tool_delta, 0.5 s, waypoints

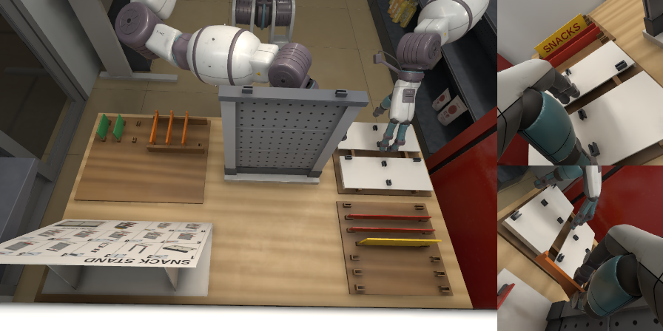R 239 641 419, 4 94 -34, 100 -5 -3, 3, tips 21 45 153, 31 69 155, 5 69 154. L 470 707 513, 0 100 -2, 2 2 100, 119, tips 21 12 152, 30 -128 154, 6 -128 154. Base. Camera 1639, 4 89 46, 100 -4 0

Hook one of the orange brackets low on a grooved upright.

R496501474500501499513t500493500i499508500m500507500 L500500500500500500499t500501500i500500500m500501500 B500500500
